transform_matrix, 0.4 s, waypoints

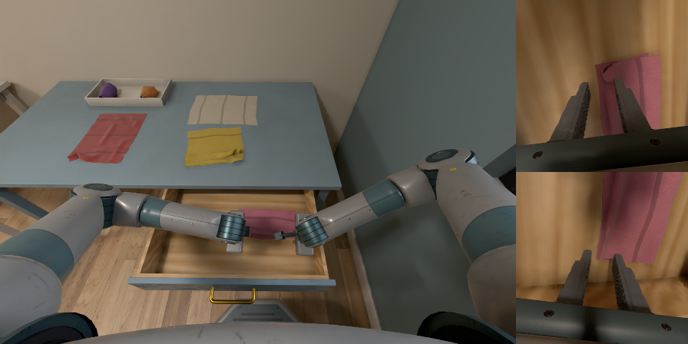R 426 -149 734, 31 -1 -95, 95 -3 31, 32. L 435 68 734, 31 -1 -95, 95 -4 31, 36. Base. Head 0 52. Camera 130 -1 1519, 61 0 -79, 0 -100 0
right matrix: 0.035 0.950 0.309 0.426 0.999 -0.033 -0.011 -0.149 0.000 0.310 -0.951 0.734; gripper: 0.032
left matrix: 0.041 0.950 0.309 0.435 0.999 -0.038 -0.015 0.068 -0.002 0.310 -0.951 0.734; gripper: 0.036
base: 0.000 0.000 0.000
head: -0.002 0.908

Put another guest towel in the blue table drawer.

right matrix: 0.012 0.993 0.118 0.438 1.000 -0.012 0.001 -0.139 0.002 0.118 -0.993 0.827; gripper: 0.038
left matrix: 0.017 0.993 0.117 0.441 1.000 -0.016 -0.006 0.078 -0.004 0.117 -0.993 0.827; gripper: 0.039
